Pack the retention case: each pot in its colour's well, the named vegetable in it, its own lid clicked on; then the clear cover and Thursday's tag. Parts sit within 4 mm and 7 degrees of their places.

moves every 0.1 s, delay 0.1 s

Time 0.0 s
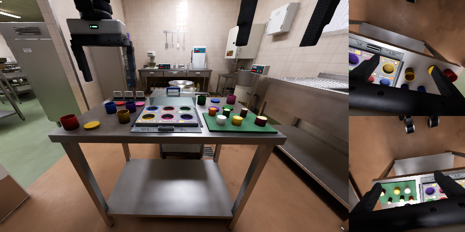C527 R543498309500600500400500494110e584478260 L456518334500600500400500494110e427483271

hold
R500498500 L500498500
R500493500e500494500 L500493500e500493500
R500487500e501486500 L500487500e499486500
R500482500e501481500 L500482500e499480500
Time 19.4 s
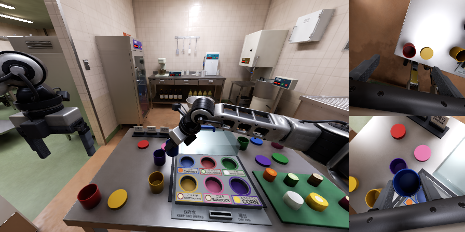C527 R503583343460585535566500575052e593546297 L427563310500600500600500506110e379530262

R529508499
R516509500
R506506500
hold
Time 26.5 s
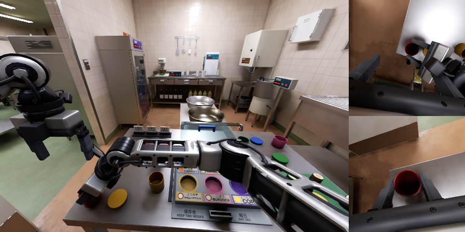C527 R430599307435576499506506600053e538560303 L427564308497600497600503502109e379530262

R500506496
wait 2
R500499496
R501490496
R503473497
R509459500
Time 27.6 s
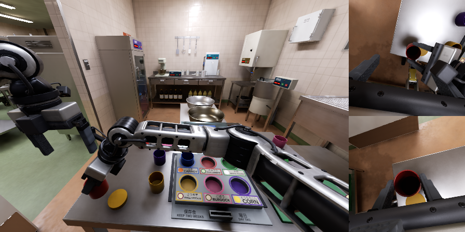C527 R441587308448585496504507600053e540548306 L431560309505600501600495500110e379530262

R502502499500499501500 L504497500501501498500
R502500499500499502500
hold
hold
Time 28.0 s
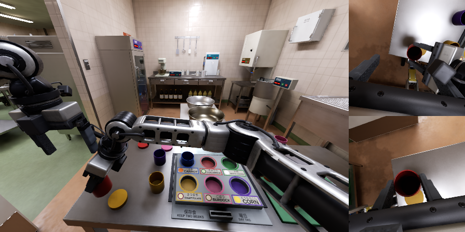C527 R441587308447585496504507600053e541549306 L432559309507600502600494498110e379530262

R499500500
L499499498
L498497492
L492494483500499500500
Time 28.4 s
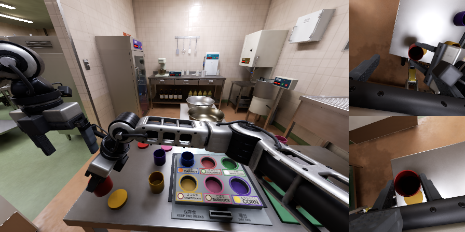C527 R441587308446584496504507600053e542549306 L432559309506600502600494500110e379530262

L483492474501498500500
L472493471502495501500
L459498476503491502500
L451502482503489502500
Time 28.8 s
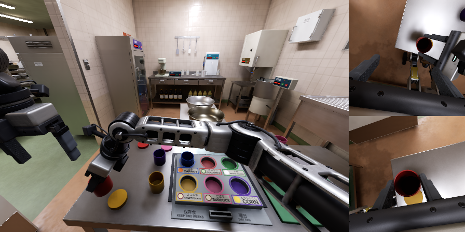C527 R441587308446584496504507600053e542549306 L424557299505600504600495504110e374531251

L448503484504488503500
L449503485504488503500
L451503486503488504500
L458503488503490503500
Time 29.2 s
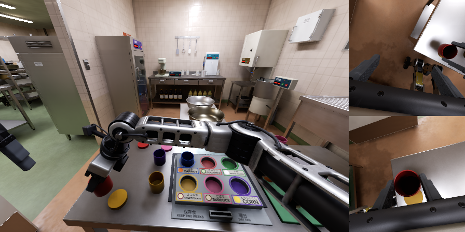C527 R441587308446584496504507600053e542549306 L402558292500599510598498521110e369536231

L471502492502493502500
L484501495501496502500
L493501498
hold
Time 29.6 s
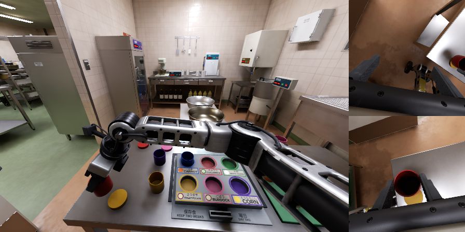C527 R441587308447584496504507600053e542549306 L388559287495599513595500532110e369539221

hold
R500494500
R502487501
R513482504500500501500
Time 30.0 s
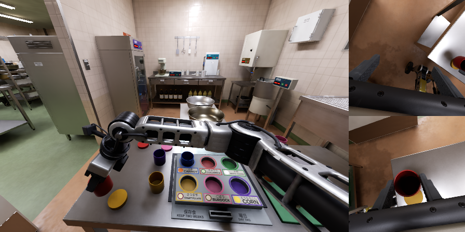C527 R441585308447584496504507600053e542547306 L388559287495599513595501532110e369539221

R526481509
R538488513500500502500
R545496516500501502500
R549500517500501502500
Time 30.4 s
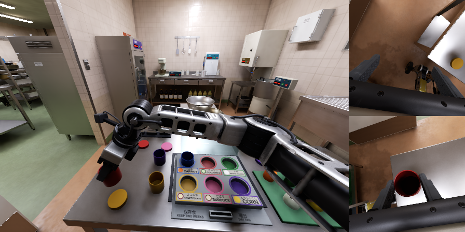C527 R451579312445583497504507600053e552546308 L388559288495599513595501532110e369539221

R549501517500500502500
R549502517
R549502517500500501500
R549502517500501502500
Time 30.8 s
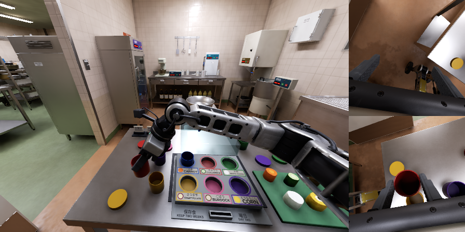C527 R473579319442582497505507600053e573549305 L388559288495599513595501532110e369539221

R549502517500501502500
R549501517500500502500
R549501517500500502500
R549502518
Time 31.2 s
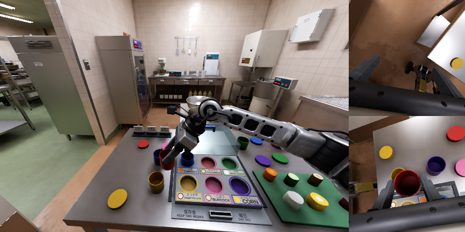C527 R495580326440580498505507600053e591552297 L388559288495599513595501532110e369539221

R549502518501501501500
R548502517501501502500
R548502517500500502500
R545505516500500502500
